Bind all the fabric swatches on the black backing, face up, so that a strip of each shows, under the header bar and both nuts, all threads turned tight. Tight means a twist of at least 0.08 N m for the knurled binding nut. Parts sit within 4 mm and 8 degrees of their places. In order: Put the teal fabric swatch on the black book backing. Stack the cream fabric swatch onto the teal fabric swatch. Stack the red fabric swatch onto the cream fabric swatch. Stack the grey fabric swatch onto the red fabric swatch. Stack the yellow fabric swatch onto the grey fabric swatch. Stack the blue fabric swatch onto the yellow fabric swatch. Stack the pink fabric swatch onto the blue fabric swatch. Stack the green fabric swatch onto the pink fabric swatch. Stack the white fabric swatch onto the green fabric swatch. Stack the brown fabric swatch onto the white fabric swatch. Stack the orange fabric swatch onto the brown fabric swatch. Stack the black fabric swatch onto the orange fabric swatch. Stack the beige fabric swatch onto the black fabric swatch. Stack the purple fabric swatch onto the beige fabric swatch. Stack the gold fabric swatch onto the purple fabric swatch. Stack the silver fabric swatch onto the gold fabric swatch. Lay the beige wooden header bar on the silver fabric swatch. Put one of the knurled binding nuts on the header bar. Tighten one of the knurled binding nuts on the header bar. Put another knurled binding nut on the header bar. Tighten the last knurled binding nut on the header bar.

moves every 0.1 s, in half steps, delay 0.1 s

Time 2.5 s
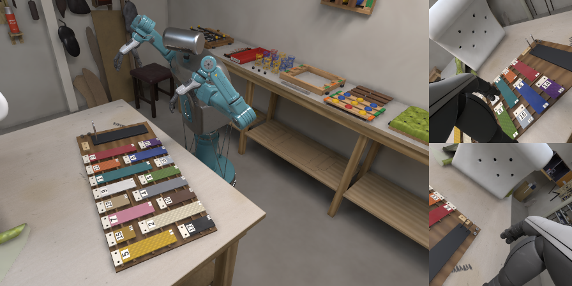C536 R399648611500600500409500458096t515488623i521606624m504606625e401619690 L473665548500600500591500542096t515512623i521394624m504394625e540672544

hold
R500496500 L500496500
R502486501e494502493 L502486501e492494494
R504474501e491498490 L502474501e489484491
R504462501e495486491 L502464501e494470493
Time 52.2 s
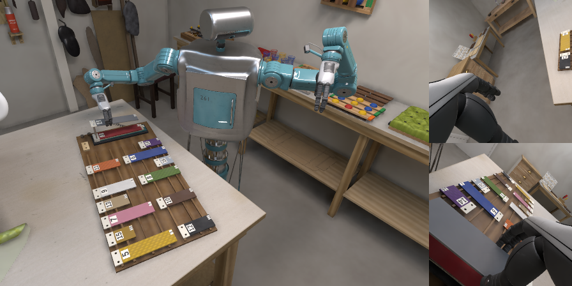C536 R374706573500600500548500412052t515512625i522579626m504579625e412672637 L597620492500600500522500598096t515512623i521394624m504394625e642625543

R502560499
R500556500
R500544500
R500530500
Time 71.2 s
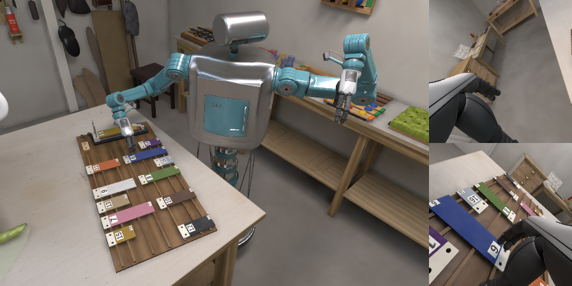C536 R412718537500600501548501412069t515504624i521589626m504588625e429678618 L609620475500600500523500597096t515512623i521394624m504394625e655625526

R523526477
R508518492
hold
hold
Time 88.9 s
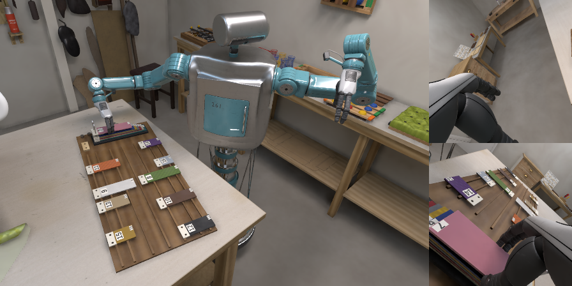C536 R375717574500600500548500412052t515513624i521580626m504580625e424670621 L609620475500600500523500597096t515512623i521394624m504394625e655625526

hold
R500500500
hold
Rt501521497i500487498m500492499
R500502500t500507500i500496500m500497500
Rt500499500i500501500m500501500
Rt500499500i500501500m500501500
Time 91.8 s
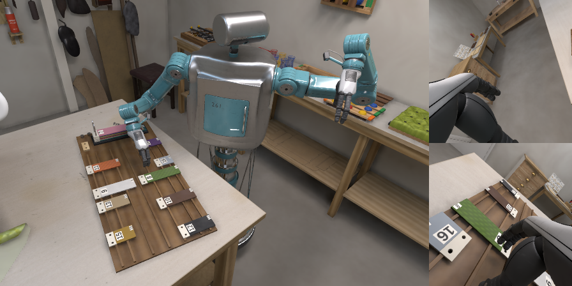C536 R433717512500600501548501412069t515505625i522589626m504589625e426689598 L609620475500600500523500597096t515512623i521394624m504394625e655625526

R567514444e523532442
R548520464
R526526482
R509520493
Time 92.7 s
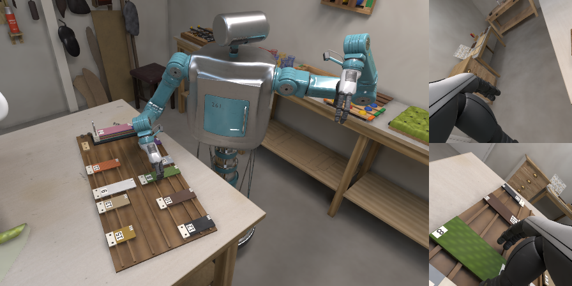C536 R446723502500600500548500412067t515506625i521589626m504588625e431694590 L609620475500600500523500597096t515512623i521394624m504394625e655625526

R500522500t500504500i500497500m500495500
R500520500t500504500i500497500m500495500
Rt500504500i500496500m500495500
Rt500504500m500495500
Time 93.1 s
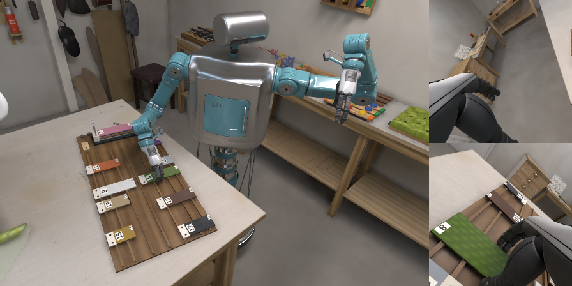C536 R446726502500600500548500412058t515510625i521585626m504582626e432694591 L609620475500600500523500597096t515512623i521394624m504394625e655625526

Rt500499500i500496500m500500499
Ri500496500
Ri500496500
Rt500501500i500500499
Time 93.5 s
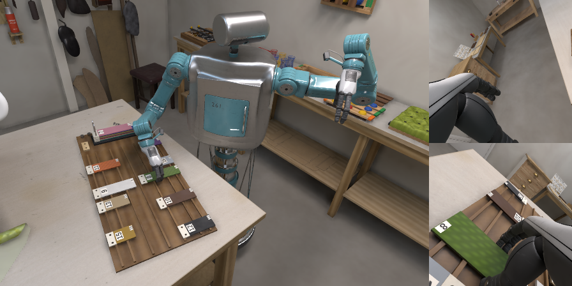C536 R446726502500600500548500412057t515509625i521580626m504581625e432694591 L609620475500600500523500597096t515512623i521394624m504394625e655625526

Rt501511499i500495499m500497500
Rt501522497i500488498m500494499
Rt502527496i500483498m500491499
hold
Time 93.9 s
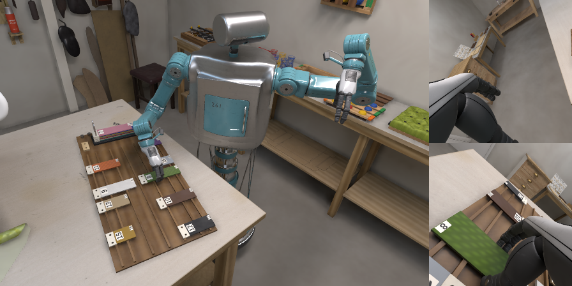C536 R446726502500600500548500412052t515512624i521580625m504580625e432694591 L609620475500600500523500597096t515512623i521394624m504394625e655625526

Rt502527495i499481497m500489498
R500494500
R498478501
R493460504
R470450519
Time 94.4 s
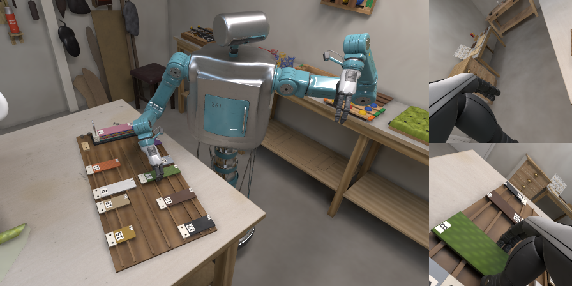C536 R445722502500600500548500412052t515512624i521579625m504580625e430693590 L609620475500600500523500597096t515512623i521394624m504394625e655625526

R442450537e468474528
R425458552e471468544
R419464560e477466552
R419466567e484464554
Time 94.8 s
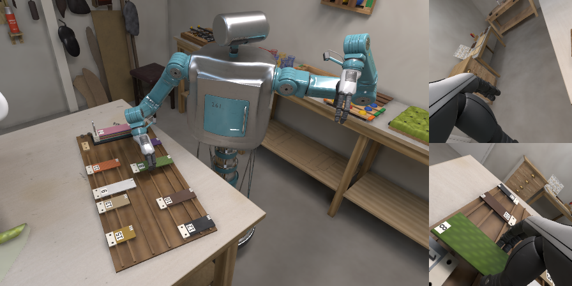C536 R433713510500600500548500412052t515512624i521579625m504580625e424687598 L609620475500600500523500597096t515512623i521394624m504394625e655625526

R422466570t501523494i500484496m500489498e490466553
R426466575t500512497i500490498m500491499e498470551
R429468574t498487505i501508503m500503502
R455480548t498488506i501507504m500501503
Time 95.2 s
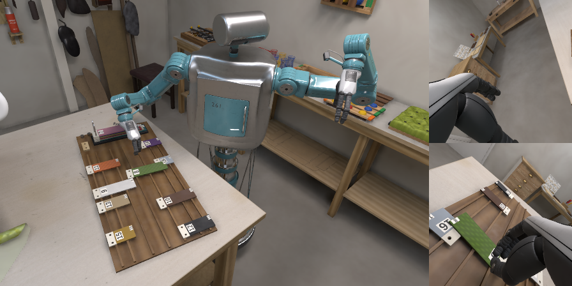C536 R417706525500600499548499412002t517543619i521556621m504564622e424681609 L609620475500600500523500597096t515512623i521394624m504394625e655625526

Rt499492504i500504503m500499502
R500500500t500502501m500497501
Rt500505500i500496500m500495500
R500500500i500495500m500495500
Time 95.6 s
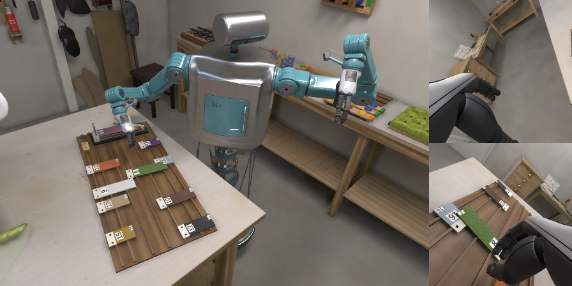C536 R413704529500600500548500412014t515534624i521562625m504565625e424680610 L609620475500600500523500597096t515512623i521394624m504394625e655625526

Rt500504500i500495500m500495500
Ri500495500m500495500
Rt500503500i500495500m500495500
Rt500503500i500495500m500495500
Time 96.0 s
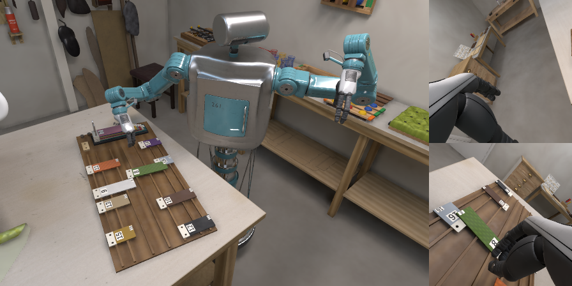C536 R413704529500600500548500412005t515538624i521556625m504559625e424680610 L609620475500600500523500597096t515512623i521394624m504394625e655625526

Rt500503500i500495500m500495500
R503502495t500494500i500506500m500504500
R514506482499502498500t500488500i500515501m500511500
R526512461501504498500t500483500i500517500m500513499
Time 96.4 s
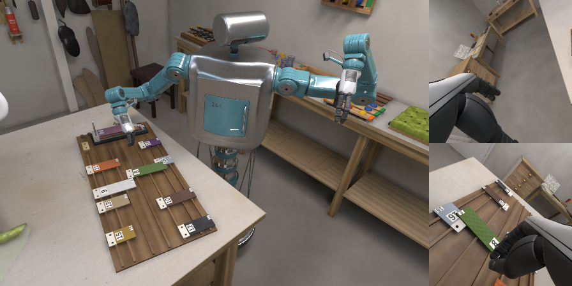C536 R413705528500600500548500412004t515537624i521556626m504557625e423680609 L609620475500600500523500597096t515512623i521394624m504394625e655625526

R538518443501508498500t500482500i500518499m500514499
R545522433501508498500t500482500i500517499m500516500
R548526428501508498500t500482500i500518500m500518501
R544530434501508498500t500487500i500513500m500515501
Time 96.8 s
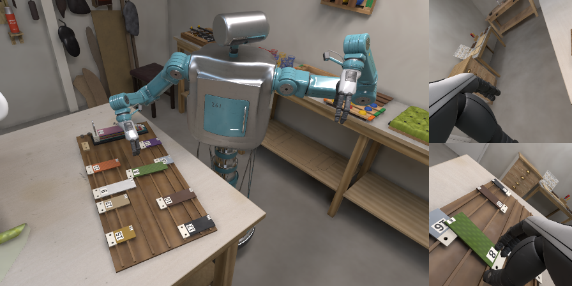C536 R422709516502600502543501410047t515515624i521579625m504576625e421683600 L609620475500600500523500597096t515512623i521394624m504394625e655625526

R531542454501506498500
R518550476499504498500m500504500
R508550492e527520501
R502538499
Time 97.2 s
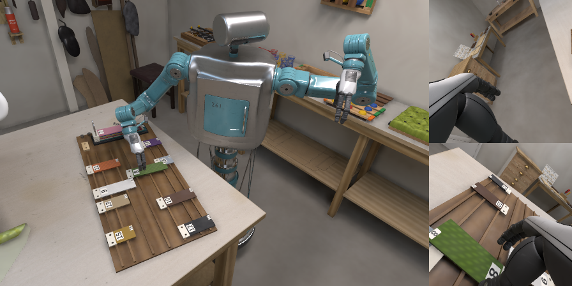C536 R428718508504600503540501408068t515505624i521589625m504588626e424688596 L609620475500600500523500597096t515512623i521394624m504394625e655625526

R500520500
R500506500
hold
hold
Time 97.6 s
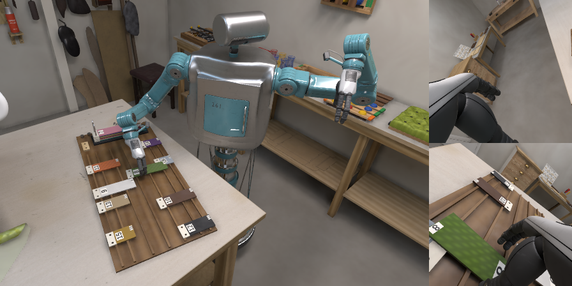C536 R428722508504600502540501408069t515505624i521589625m504588626e425688596 L609620475500600500523500597096t515512623i521394624m504394625e655625526

R500510500t500505500i500496500m500496500
R500518500t500506500i500495500m500495500
R500522500i500495500m500495500
R500520500t500505500i500495500m500495500
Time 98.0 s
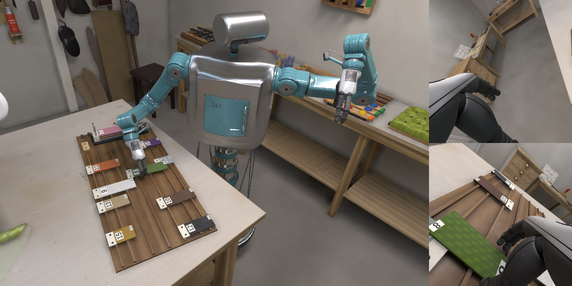C536 R428725508504600502540500408059t515510624i521584625m504584626e426689597 L609620475500600500523500597096t515512623i521394624m504394625e655625526

Rt500504500i500495500m500495500
Rt500499500i500495500m500494500
Rt500504500i500497500m500498499
Rt501516499i500492500m500496499
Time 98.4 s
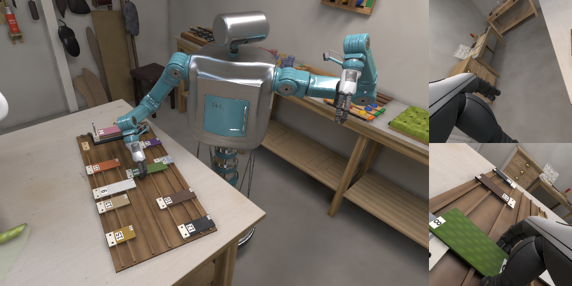C536 R428726508503600502540500408055t515510624i521580625m504580626e427689597 L609620475500600500523500597096t515512623i521394624m504394625e655625526

Rt501527496i500487498m500494498
Rt502528495i500485497m500492498
Rt502528494i499482497m500490498
Rm500489498
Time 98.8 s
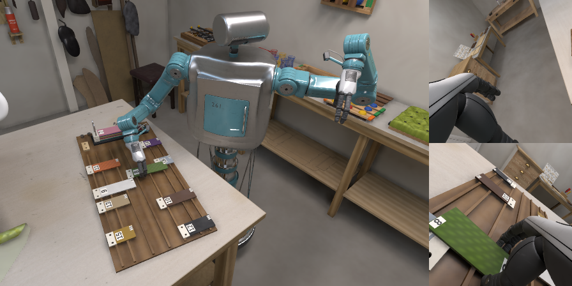C536 R428726508503600502540501408052t515513624i521580625m504581625e427689597 L609620475500600500523500597096t515512623i521394624m504394625e655625526

hold
hold
hold
R500496500
R499480502
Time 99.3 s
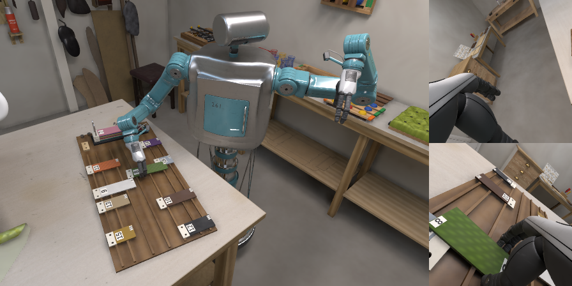C536 R428725508504600502540501408052t516513624i521580625m504581625e426689597 L609620475500600500523500597096t515512623i521394624m504394625e655625526

R495462505
R478450525500498500500
R461446544
R445448561500496500500e487470543
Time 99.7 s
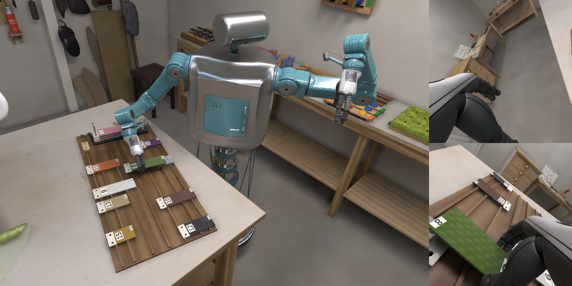C536 R423716513503600502540500408052t516513624i521580625m504581625e423685600 L609620475500600500523500597096t515512623i521394624m504394625e655625526

R439454571499496502500
R436460574499496502500
R436462574501496502500
R434460575501496502500
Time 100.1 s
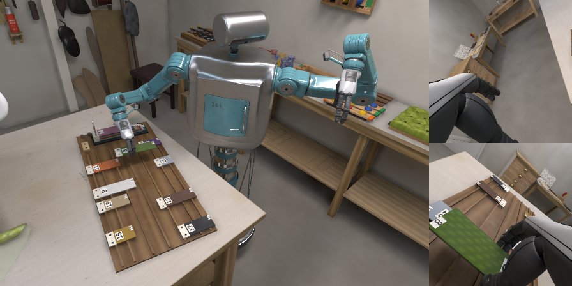C536 R410707528502600501543500410052t516513624i521580625m504581625e422679610 L609620475500600500523500597096t515512623i521394624m504394625e655625526

R434460575501496502500
R434460575500496500500
R434460575500496500500
R434462575501496502500
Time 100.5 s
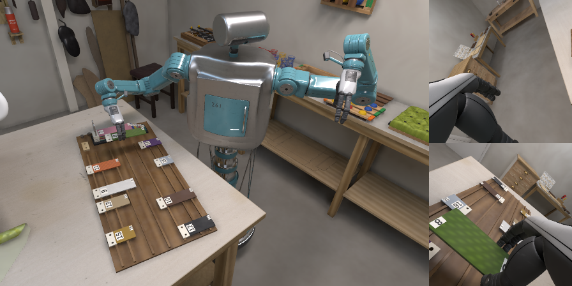C536 R396698544502600500546499411052t516513624i521580625m504581625e422673616 L609620475500600500523500597096t515512623i521394624m504394625e655625526

R434462575
R433468577502498501500t501527495i500482497e483458521
R433476577501496502500e482450526
R434488575e482446526
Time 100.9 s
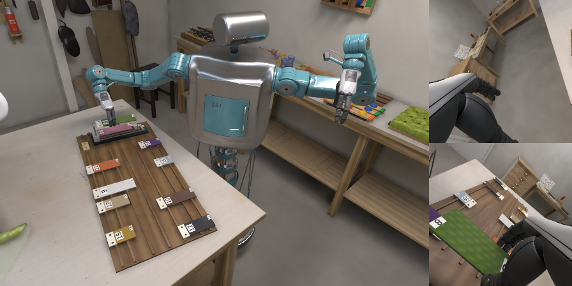C536 R382691560500600499548499412052t515513624i521580625m504581625e419665620 L609620475500600500523500597096t515512623i521394624m504394625e655625526

R438498567e486458516
R454506550
R470512533
R486510516
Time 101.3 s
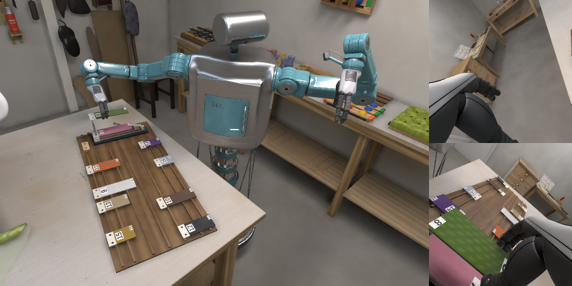C536 R371692571500600499548499413052t515513624i521580625m504580625e416660622 L609620475500600500523500597096t515512623i521394624m504394625e655625526

hold
R500500500
hold
R500502500
R500514500
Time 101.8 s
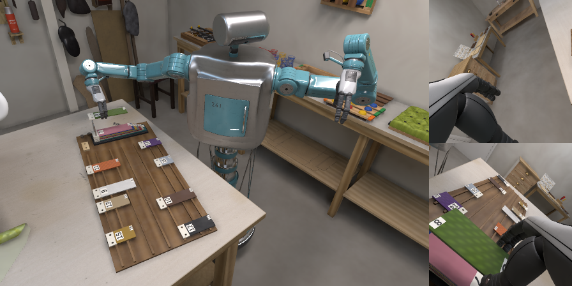C536 R371692571500600500548500412052t515513624i521580625m504580625e416660622 L609620475500600500523500597096t515512623i521394624m504394625e655625526

R501528502
R501534502
R501534502
R500526500
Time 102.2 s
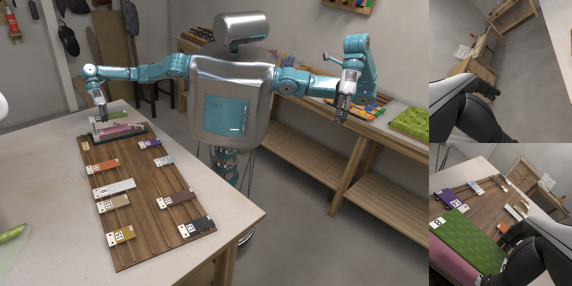C536 R371699572500600500548500412052t515513624i521580625m504580625e417662622 L609620475500600500523500597096t515512623i521394624m504394625e655625526

R500518500
R500510500
hold
hold
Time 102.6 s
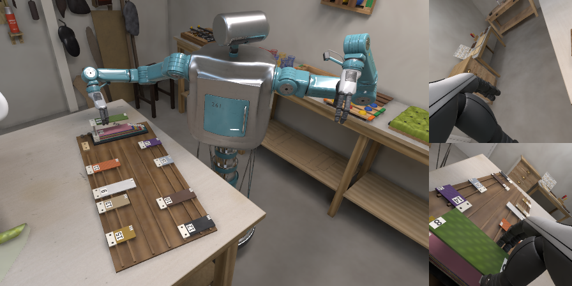C536 R371702572500600500548500412052t515513624i521580625m504580625e418663622 L609620475500600500523500597096t515512623i521394624m504394625e655625526

hold
R500516500
R500536500
R500554500
R500560500
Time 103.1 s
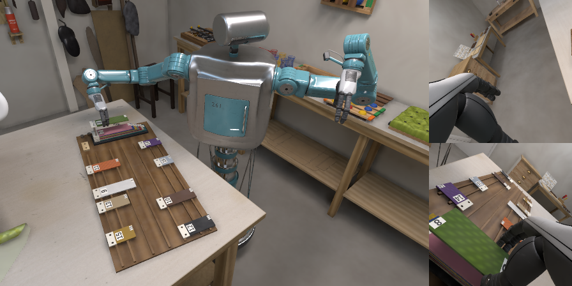C536 R371707572500600500548500412052t515513624i521580625m504580625e419665621 L609620475500600500523500597096t515512623i521394624m504394625e655625526

R500552500
R500536500
R500518500
hold
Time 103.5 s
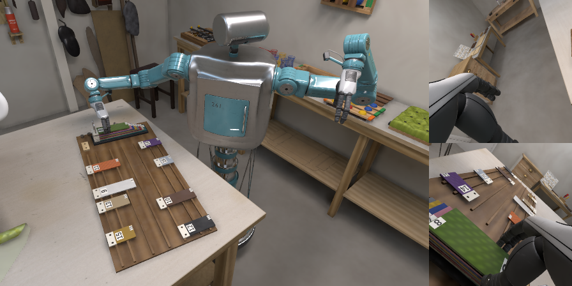C536 R371716572500600500548500412052t515513624i521580625m504580625e419667620 L609620475500600500523500597096t515512623i521394624m504394625e655625526

hold
Rt501521497i500487498m500492499
R500502500t500507500i500495500m500497500
Rt500499500i500501500m500501500
Rt500499500i500502500
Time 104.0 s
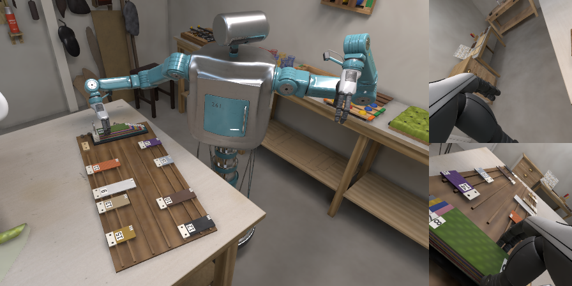C536 R371717572500600500548500412055t515511625i521581625m504582626e419667620 L609620475500600500523500597096t515512623i521394624m504394625e655625526

Rt500499500i500502500m500502500
Rt500499500i500502500m500502500
Rt500494500i500505500m500506500
Rt500493500i500507500m500508500
Rt500495500i500505500m500504500
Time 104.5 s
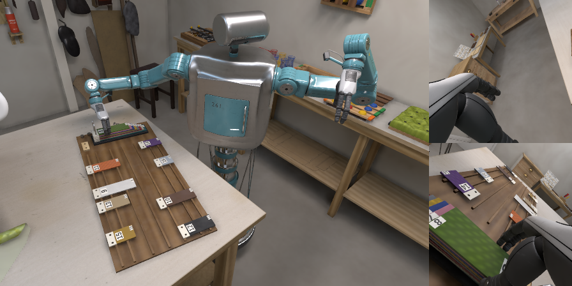C536 R371717572500600500548500412066t515506625i521587625m504588626e419667620 L609620475500600500523500597096t515512623i521394624m504394625e655625526

Ri500502500
hold
Rt500501500
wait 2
R502494499
R503480495
R506466484
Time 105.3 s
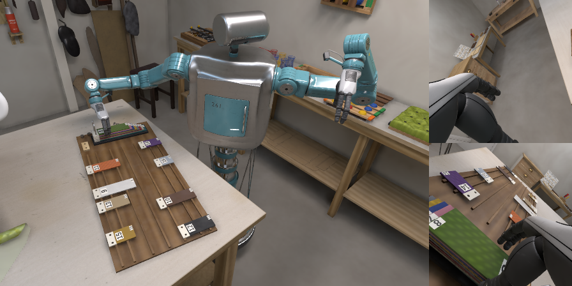C536 R371715571500600500548500412069t515505625i521589625m504589626e420667620 L609620475500600500523500597096t515512623i521394624m504394625e655625526

R517472451
R531486418e493504490
R538496398
R540498393
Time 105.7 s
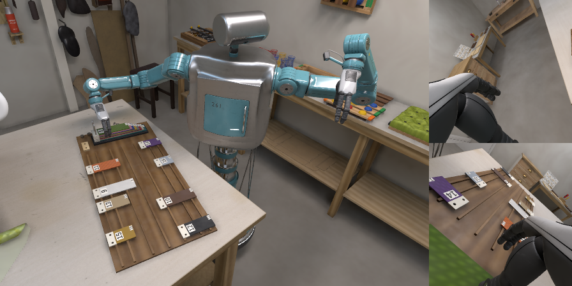C536 R377711557500600500548500412069t515505625i521589625m504589626e418668618 L609620475500600500523500597096t515512623i521394624m504394625e655625526

R540502393
R538506394
R538508392
R538510392
